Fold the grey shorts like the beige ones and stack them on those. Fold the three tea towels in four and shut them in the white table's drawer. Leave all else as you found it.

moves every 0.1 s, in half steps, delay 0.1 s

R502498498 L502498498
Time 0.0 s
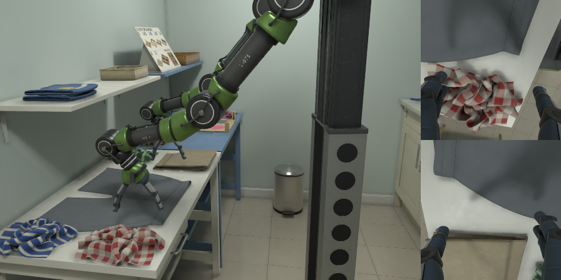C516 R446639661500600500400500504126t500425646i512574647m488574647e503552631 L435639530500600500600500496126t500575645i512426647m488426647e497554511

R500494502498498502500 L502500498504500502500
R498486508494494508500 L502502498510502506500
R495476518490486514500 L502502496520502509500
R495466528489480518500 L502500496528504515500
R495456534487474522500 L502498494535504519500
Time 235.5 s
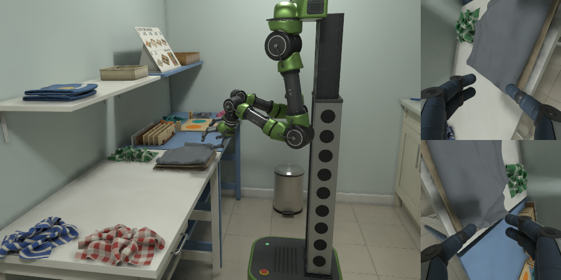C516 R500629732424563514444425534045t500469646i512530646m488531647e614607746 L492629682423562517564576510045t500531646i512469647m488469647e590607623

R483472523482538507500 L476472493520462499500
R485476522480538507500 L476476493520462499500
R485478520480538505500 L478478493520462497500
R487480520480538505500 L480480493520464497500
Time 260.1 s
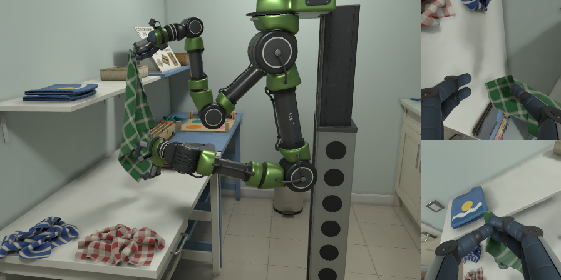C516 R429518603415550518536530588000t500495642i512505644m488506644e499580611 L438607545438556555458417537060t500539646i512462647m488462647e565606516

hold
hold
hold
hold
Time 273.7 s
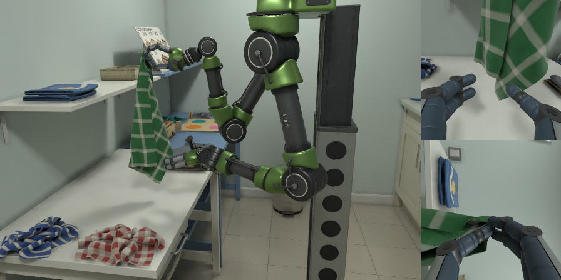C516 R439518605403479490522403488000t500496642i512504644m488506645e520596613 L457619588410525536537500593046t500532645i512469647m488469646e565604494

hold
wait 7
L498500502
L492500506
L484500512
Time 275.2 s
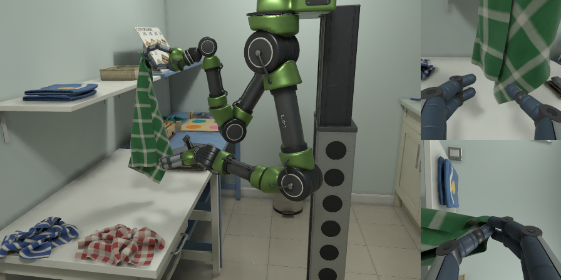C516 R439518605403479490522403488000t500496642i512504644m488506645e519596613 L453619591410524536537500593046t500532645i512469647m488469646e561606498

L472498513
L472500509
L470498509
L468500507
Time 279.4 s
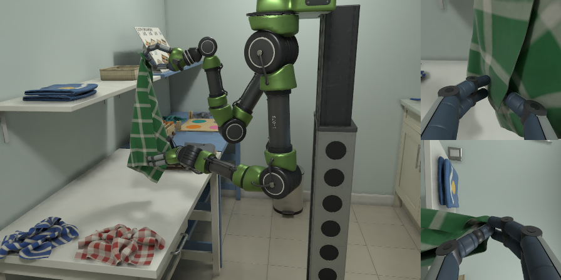C516 R439518605403479490522403488000t500496642i512504644m488506645e520596613 L438620596410524536537500593000t500509646i512493647m488490647e551608508

Lt500495500i500506500m500505500
Lt500494499i500506499m500506499
Lt500496499m500506499
Lt500492496i500508496m500506497
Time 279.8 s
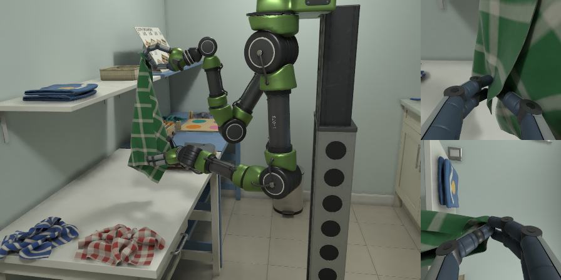C516 R439518605403479490522403488000t500496642i512504644m488506645e520596613 L438620596410524536537500593000t500507647i512495648m488494648e551608508

Lt500482490i500516492m500513493
Lt500473484i500523488m500520489
Lt500472482i500524487m500522488
Lt500473483
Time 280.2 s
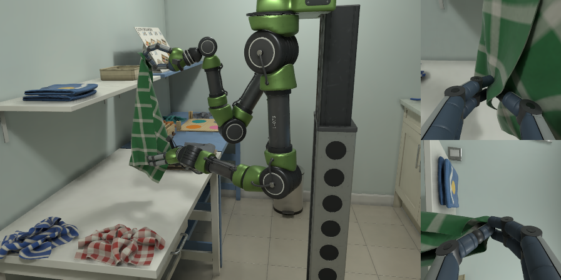C516 R439518605403479490522403488000t500496642i512504644m488506645e520596613 L438620596410524536537500593000t500505646i512497647m488495647e551608508

hold
hold
R500502508500498498500 L496496492494502504500
R499506518500498496500 L489492480488504506500
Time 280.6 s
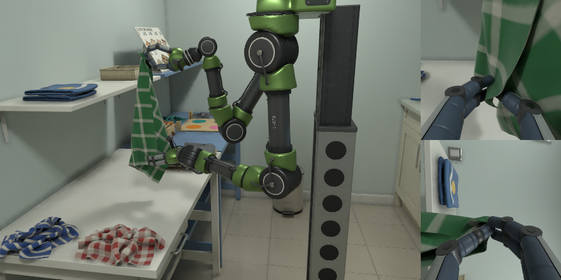C516 R439519606403480490522403488000t500496642i512504644m488506645e519596613 L437620596410524536538500593000t500505646i512497647m488495647e551608508

R497512532500498494500 L479488467482508511500
R495518540500498492500 L473484457476510515500
R493522548500498490500 L468482449472512517500
R493522548500498490500 L466480447470512517500
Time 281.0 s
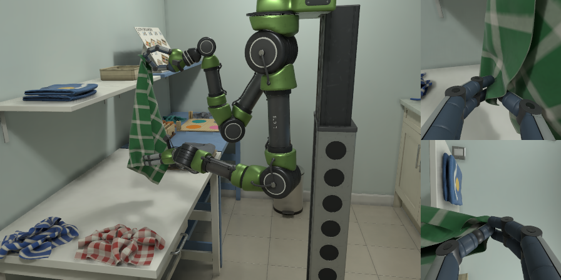C516 R437521612402484488517402489000t500496642i512504644m488506645e519596618 L433618589410522538542515590000t500505646i512497647m488495647e551608509

R491524548498498490500 L466478447470512517500
R491528546498498490500 L466476449468512517500
R489530546498498490500 L466474449468512517500
R489530546500496490500 L466472449468512517500
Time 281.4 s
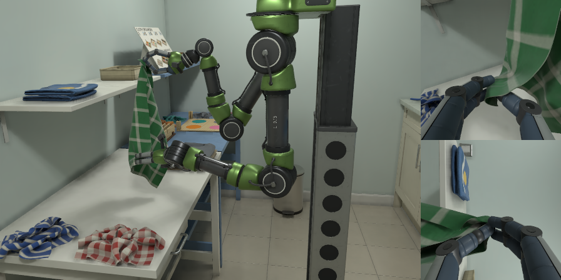C516 R435526620401490487512401490000t500496642i512504644m488506645e520596624 L427614580411520541546535582000t500505646i512497647m488495647e548609512

R491532546500496488500 L470470449468514517500
R495534544500496488500 L474468449469514519500
R501538540498498488500 L480464447467514519500
R507540538498498488500 L486464446467514519500
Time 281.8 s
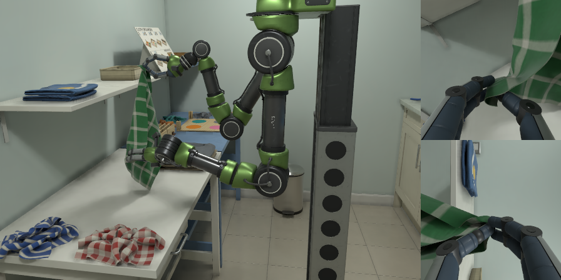C516 R434532627401496485505401491000t500496642i512504644m488506645e521597629 L422609572413519545548554569000t500505645i512497647m488495647e544609513

R511544536498498488500 L490460446467514519500
R511544536500498488500 L492460448467514519500
R509546534500498488500 L493456450467514519500
R509548532498496488500 L491454454467514519500
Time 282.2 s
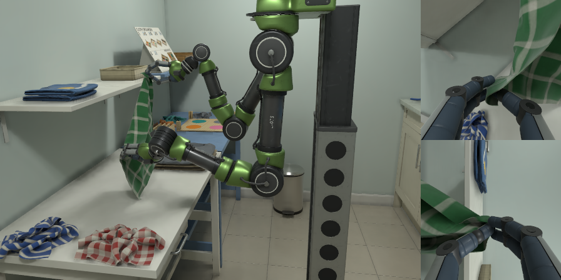C516 R435540633401503484498400492000t500496642i512504644m488506645e526599632 L421602563415519549546571553000t500504645i512498647m488495647e540609514

R509548530498496488500 L491454454467514519500
R509550530498498488500 L491454456465514519500
R509552526500498488500 L493450458465514519500
R507554524500498488500 L495448460467514519500
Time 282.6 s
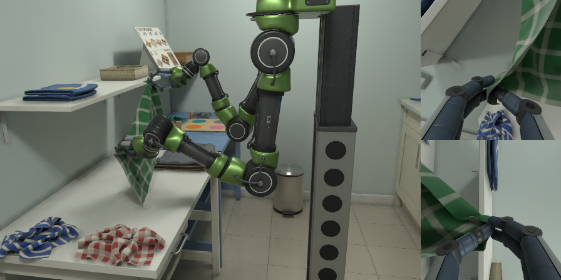C516 R436549639402510482491401493000t500496642i512504644m488506645e530601634 L419595556417520552541585533000t500504645i512498647m488495647e534608514

R507556520498496488500 L495446464467514519500
R507558520498496488500 L493446464467514519500
R506558516498496488500 L493444468467514521500
R506562514500498488500m500485492 L495442470467514521500
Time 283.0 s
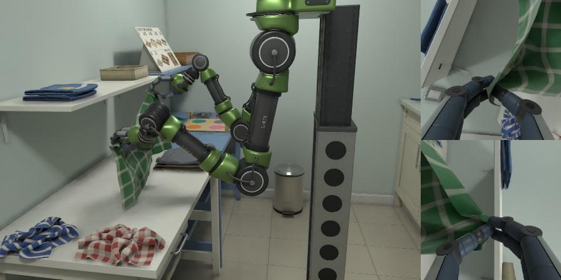C516 R437559642403517480484401494000t500496642i512504644m488506645e535602634 L417586550420521556533594512000t500504645i512498647m488495647e527607514

R504562510500498488500 L497440472467514519500
R504560508500498488500 L497440476467514519500
R504552508498498490500 L497448480470512517500
R504540506 L498460484478510513500
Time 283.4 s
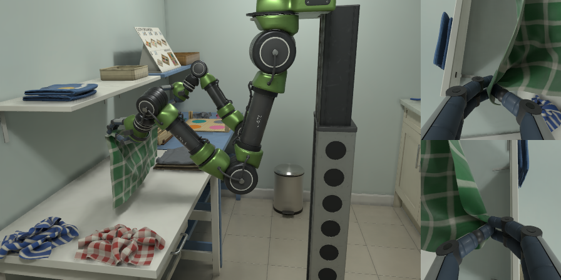C516 R437570644405523478478403494000t500496641i512504644m488506645e540604633 L417576546422523558522597492000t500504645i512498647m488495647e519606514

R504524504500498496500 L500476490486506506500
R502510500 L502488496494502504500
R502502500
hold
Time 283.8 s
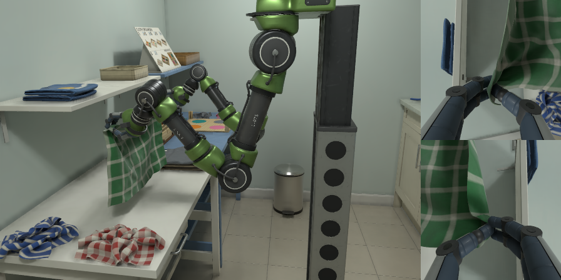C516 R437573644406524477476403494000t500496641i512504644m488506645e541605632 L416573544422524558519597485000t500504645i512498647m488495647e516605514

hold
hold
hold
hold
